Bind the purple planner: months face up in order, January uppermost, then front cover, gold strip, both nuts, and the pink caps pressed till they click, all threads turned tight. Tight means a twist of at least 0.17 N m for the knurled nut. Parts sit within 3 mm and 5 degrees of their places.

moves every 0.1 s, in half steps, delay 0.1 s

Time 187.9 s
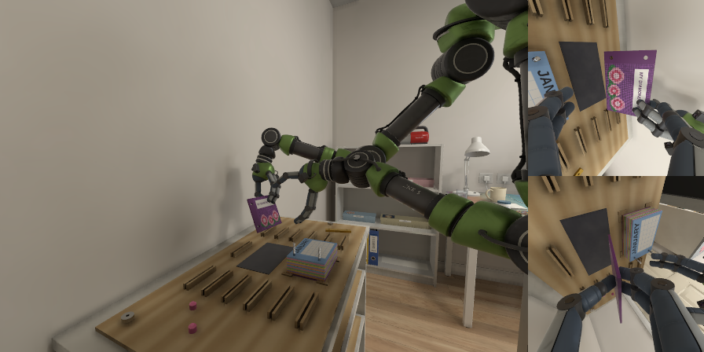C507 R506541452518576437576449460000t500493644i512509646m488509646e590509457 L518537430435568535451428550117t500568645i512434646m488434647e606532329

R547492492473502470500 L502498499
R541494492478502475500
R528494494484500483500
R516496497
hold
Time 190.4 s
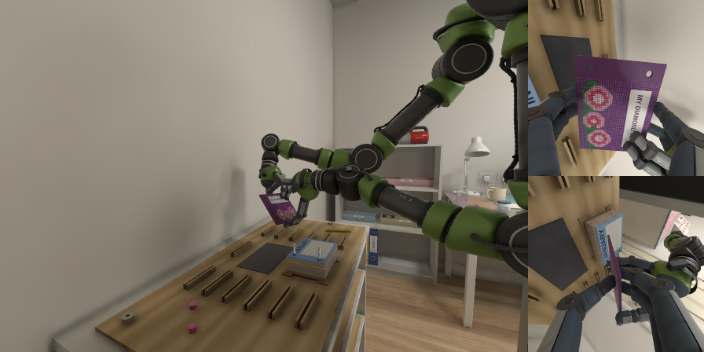C507 R516539450531556423562427472000t500493644i512509646m488509646e590508460 L512542433433564538453424545101t500560645i512441646m488441646e605533332

Lt500485502i500512502m500510502
Rt500510496i500490496m500490495 Lt500481501i500515501m500514501
Rt500503499i500497499m500496499 Li500515501
R501496502t500499500i500501500m500501500 Lt500482501i500517501m500515501
R499492507502504499500t500498500i500502500m500502500
R498488514505508498500t500497500i500503500m500503500
R492478526514516496500t500496500i500504500m500504500 L505500496498498496500
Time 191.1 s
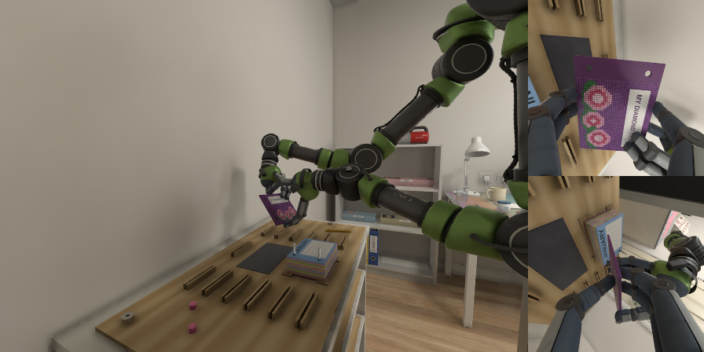C507 R515538450531556423562427472002t500491645i512510646m488511647e590508460 L512542433433564538453424545099t500558646i512441647m488441647e605533332

R492472535520522495500t500496500 L509500491497498493500
R503478540526526495500t500489500i500510500m500510500 L519502485493496484500
R523492540529528496500t500490500 L528506479488494475500
R546510538531530495500t500492500m500506500 L534510473485492467500
R564522534531532495500 L537510470483492464500
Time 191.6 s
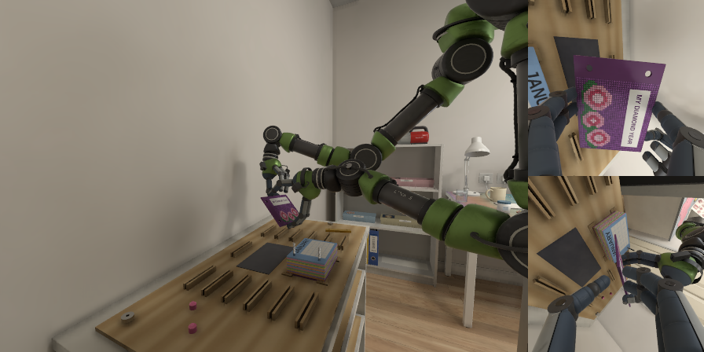C507 R515535458521566428554431452021t500481645i512519646m488519647e591509461 L515543431438571534446430547099t500558646i512441647m488441647e605533332

R573530535530532493500m500501500 L538512467483492462500
R577534533528532494500t500499500 L538512467482492460500
R575534534528530494500 L538512467482492460500
R576536531530530493500 L536510468482492460500
R574534532530530493500 L536512468482492460500
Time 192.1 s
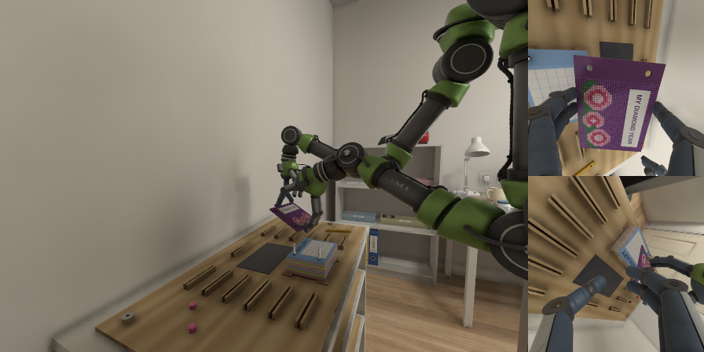C507 R529541466508580441537442427027t500477645i512522646m488522647e605520457 L523547424459589521427454550099t500558646i512441647m488441647e603533335

R576534531530530493500 L536516468482492460500
R574534532530530493500 L535526471482492460500
R576534531530530493500 L531538471483492462500
R574536532530532493500 L524544476484492465500
R574536532530532493500 L519544480488494473500
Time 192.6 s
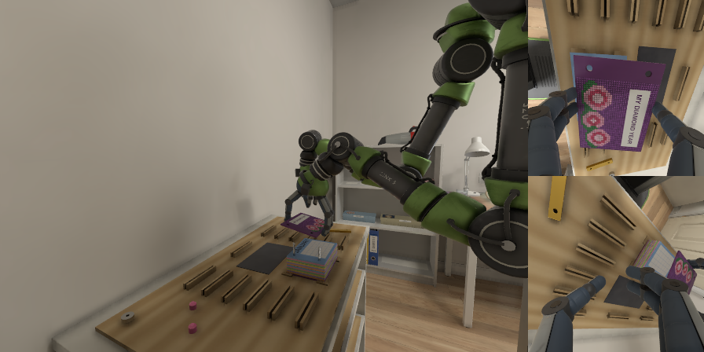C507 R545549473501591459515459410028t500477645i512522646m488522647e620527451 L531552417486599507415485550099t500558646i512441647m488441647e600534340

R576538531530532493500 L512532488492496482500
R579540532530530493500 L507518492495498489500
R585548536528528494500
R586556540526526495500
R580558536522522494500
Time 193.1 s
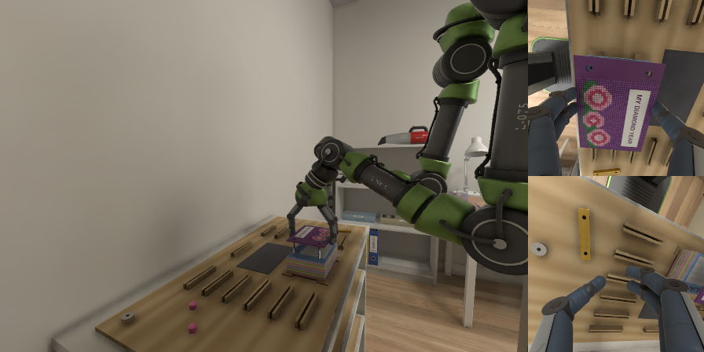C507 R561558481498598480491480402028t500477645i512522646m488522647e635532445 L533558414500600500412500548099t500558646i512441647m488441647e598534342

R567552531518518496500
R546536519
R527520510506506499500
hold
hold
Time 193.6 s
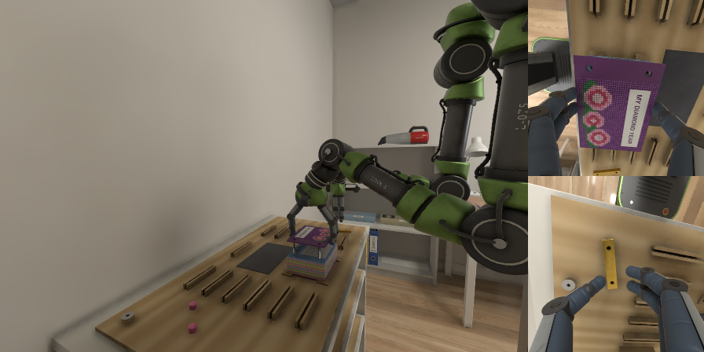C507 R574568488498600491479491403028t500477645i512522646m488522647e647533441 L533558414500600500412500548099t500558646i512441647m488441647e598534342

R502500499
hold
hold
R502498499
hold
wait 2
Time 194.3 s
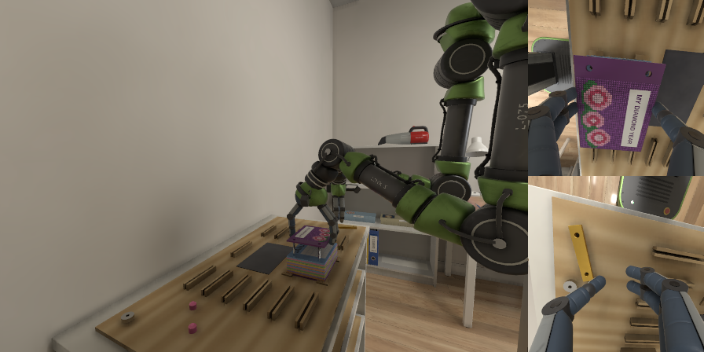C507 R574569488498600492479492403028t500477645i512522646m488522647e647533440 L533558414500600500412500548099t500558646i512441647m488441647e598534342

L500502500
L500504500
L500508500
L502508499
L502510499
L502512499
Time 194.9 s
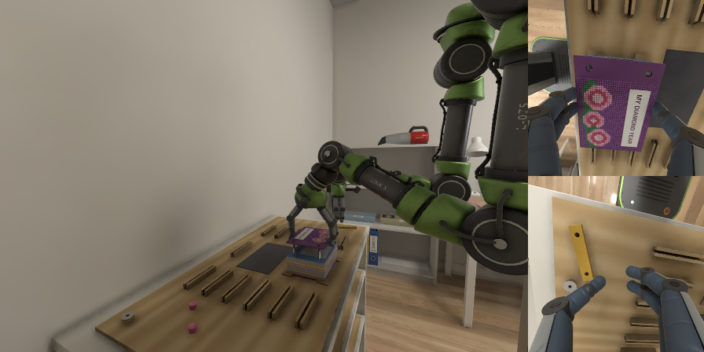C507 R574569488498600492479492403028t500477645i512522646m488522647e647533440 L533560414500600500412500548099t500558646i512441647m488441647e598534342

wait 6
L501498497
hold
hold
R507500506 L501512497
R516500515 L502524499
